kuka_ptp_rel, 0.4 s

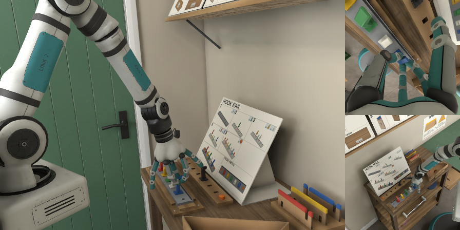R joints 7 22 128 -18 18 132, 517 -78 80, 21 -12 -97, -52 -85 0, 11, tips 0 -13 146, 91 -29 145, 7 12 146, -7 12 146, -89 -29 145. Torso joints 773. Base. Camera -218 -756 548, 71 66 -24, 67 -74 -7

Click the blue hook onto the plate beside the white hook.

PTP_REL {A1 -0.01, A2 -0.38, A3 0.10, A4 0.23, A5 0.24, A6 -0.23}
GRIP(0.4)
SET_index({index_x 0.5, index_y -0.2, index_z -1.3})
